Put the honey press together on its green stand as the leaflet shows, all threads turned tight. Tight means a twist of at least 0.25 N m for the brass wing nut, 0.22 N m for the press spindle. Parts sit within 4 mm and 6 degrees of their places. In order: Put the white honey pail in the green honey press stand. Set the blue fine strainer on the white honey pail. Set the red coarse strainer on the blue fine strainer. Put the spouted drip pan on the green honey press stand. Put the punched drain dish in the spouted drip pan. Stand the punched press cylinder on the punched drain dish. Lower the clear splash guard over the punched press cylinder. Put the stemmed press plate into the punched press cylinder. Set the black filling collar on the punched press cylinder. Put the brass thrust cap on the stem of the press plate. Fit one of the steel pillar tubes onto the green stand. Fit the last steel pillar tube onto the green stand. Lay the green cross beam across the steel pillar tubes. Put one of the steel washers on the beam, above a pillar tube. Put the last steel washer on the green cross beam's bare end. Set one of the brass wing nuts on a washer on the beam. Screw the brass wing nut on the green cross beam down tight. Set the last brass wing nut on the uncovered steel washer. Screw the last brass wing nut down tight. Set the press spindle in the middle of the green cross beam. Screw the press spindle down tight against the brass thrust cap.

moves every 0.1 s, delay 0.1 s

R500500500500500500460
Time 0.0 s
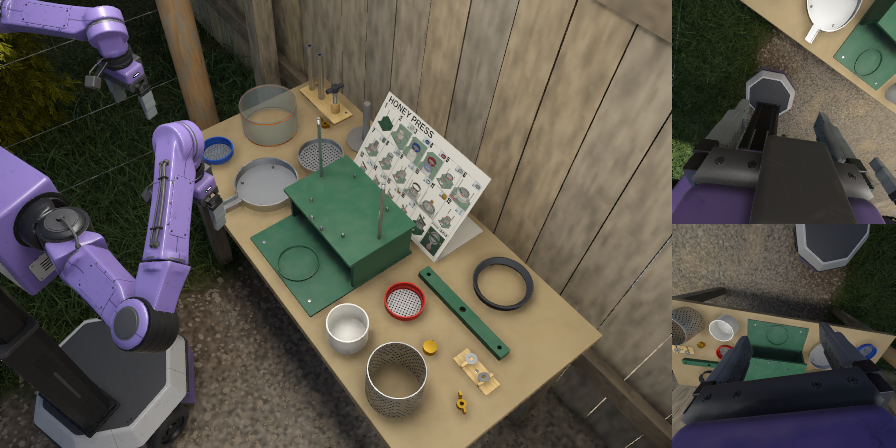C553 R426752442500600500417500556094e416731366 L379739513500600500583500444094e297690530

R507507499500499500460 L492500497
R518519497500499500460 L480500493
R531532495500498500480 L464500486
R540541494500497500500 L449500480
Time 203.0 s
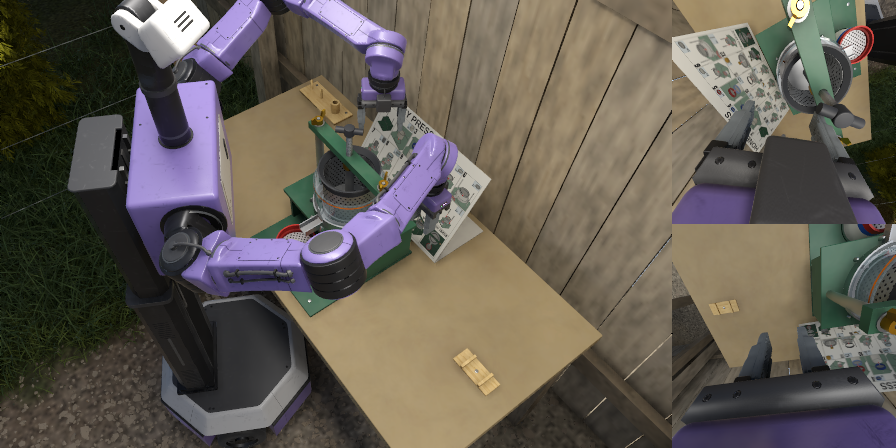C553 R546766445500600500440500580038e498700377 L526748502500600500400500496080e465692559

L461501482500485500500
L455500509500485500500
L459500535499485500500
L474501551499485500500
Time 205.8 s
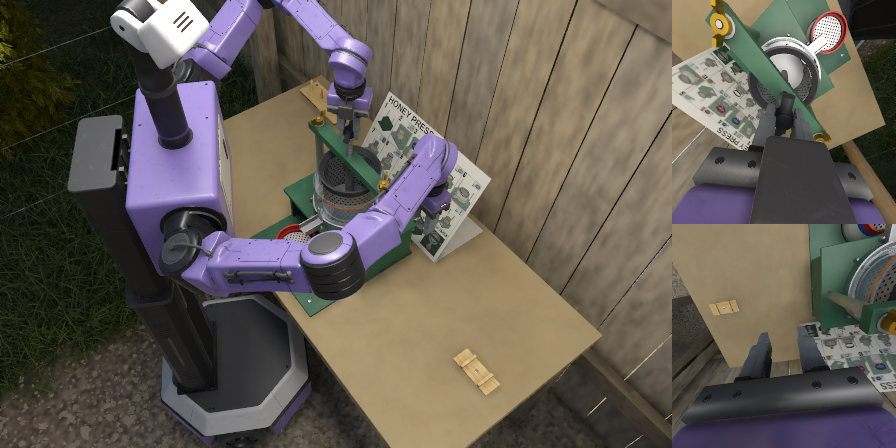C553 R546766445500600500440500580038e498700377 L506750500500600500408500539025e457692567

L500499501500557499500
L500499500500558499500
L499499500500555500500
L499499500501539500504
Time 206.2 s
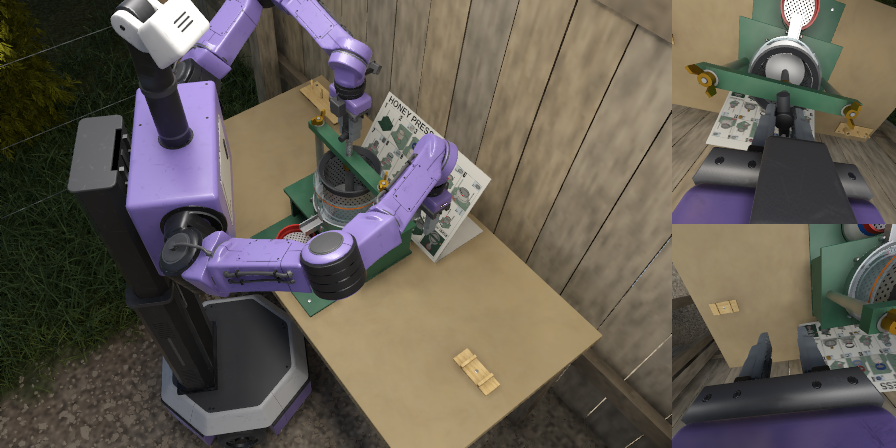C553 R546766445500600500440500580038e498700377 L507750500500600500444501583026e456692567

L499499500501521500500
hold
hold
hold
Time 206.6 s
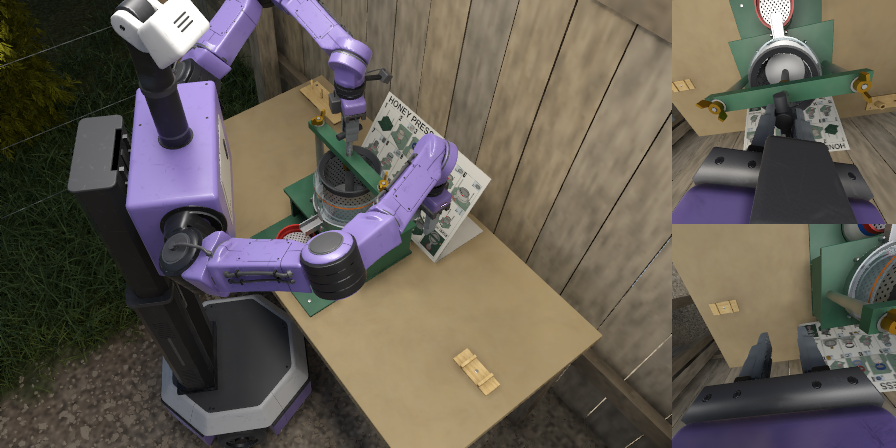C553 R546766445500600500440500580038e498700377 L507750500500600500475500597026e456691567

hold
hold
hold
hold
L498499501
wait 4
L498499501500502500518
hold
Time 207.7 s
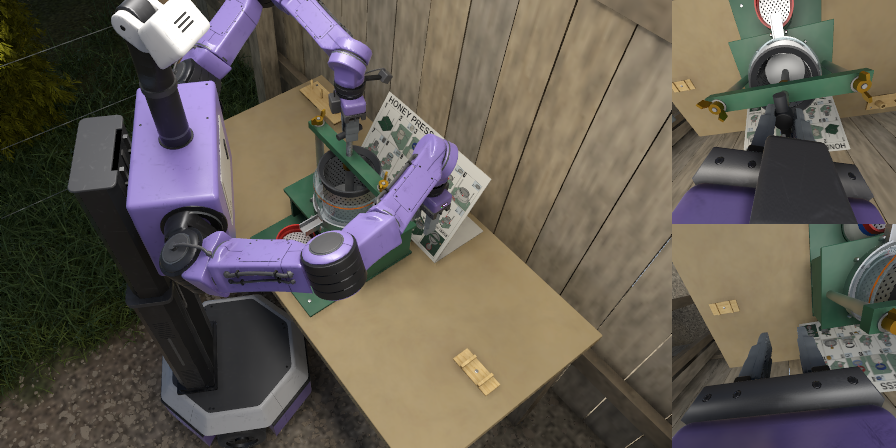C553 R546766445500600500440500580038e498700377 L507750500500600500475500597026e456691567

hold
L500499500
L501493500
L501480499
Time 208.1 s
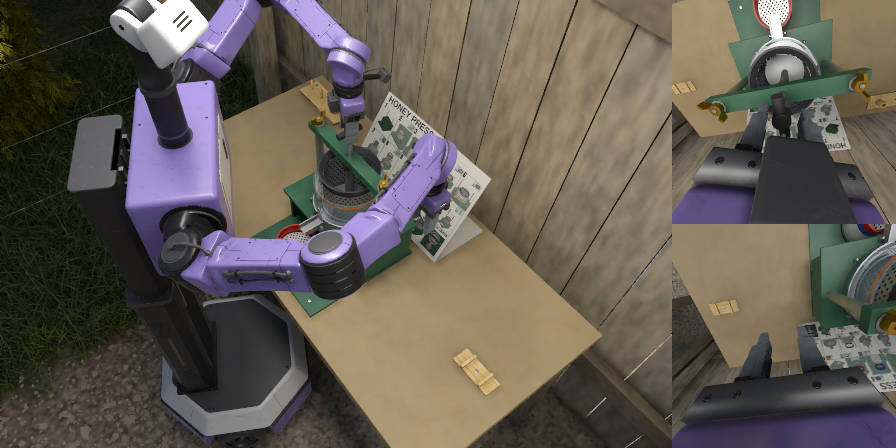C553 R546766445500600500440500580038e498700377 L506749500501600500476501597044e456691568

L502470495
L505466486
L511467473
L518470457
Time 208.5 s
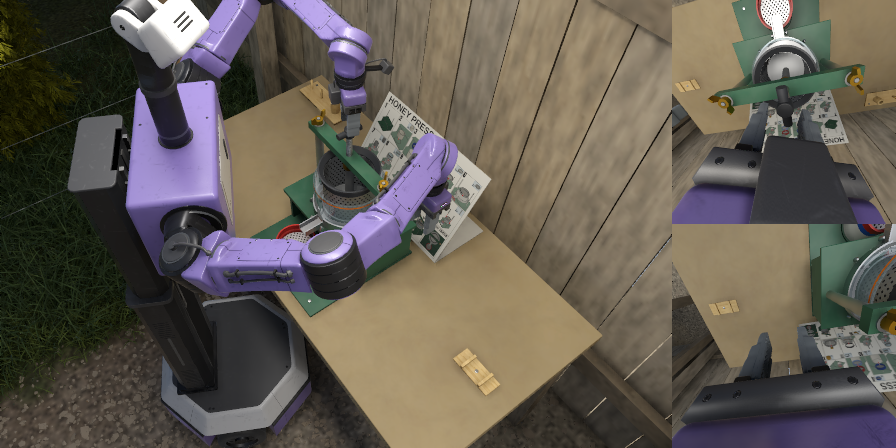C553 R546766445500600500440500580038e498700377 L507740497500600500476500597044e457686563

L521475452
L519481457
L512488471
L506494486500500500500
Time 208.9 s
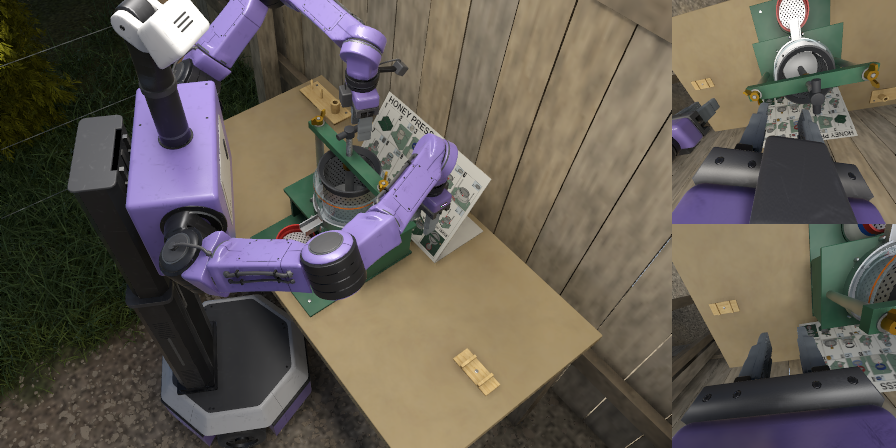C553 R546766444500600500440500580038e498700377 L513732484500600500476500597044e463682551

hold
hold
L500500500
hold
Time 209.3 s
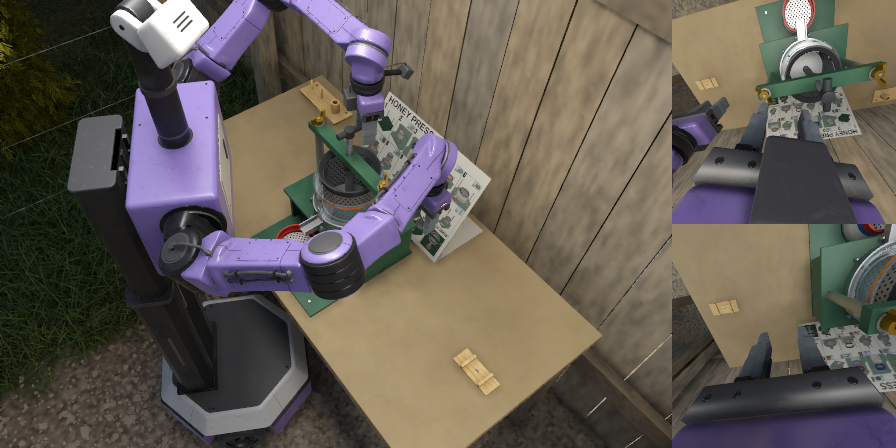C553 R546766445500600500440500580038e498700377 L515730481500600500476500597044e465682547

hold
hold
hold
hold
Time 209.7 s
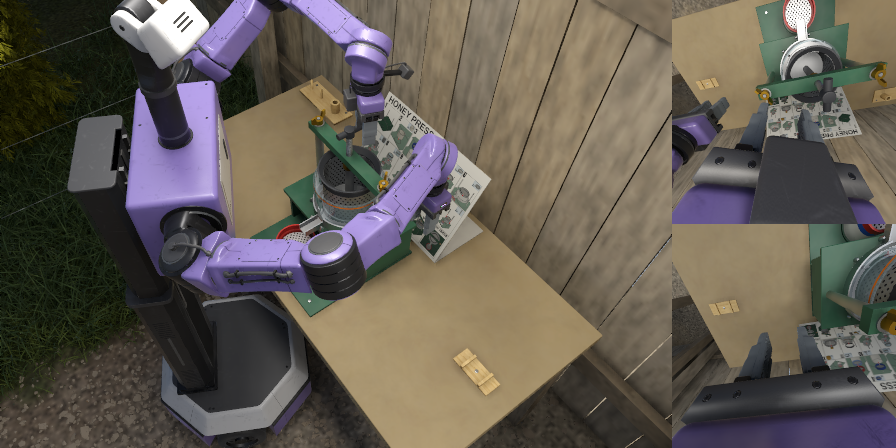C553 R546766445500600500440500580038e498700377 L515730480500600500476500597044e465682547

hold
hold
L500500500
hold
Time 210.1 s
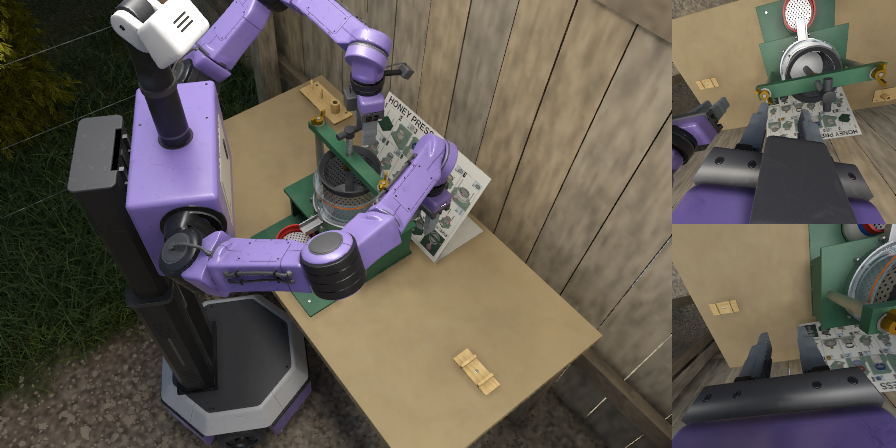C553 R546766445500600500440500580038e498700377 L515730480500600500476500597044e465682548

hold
hold
hold
hold
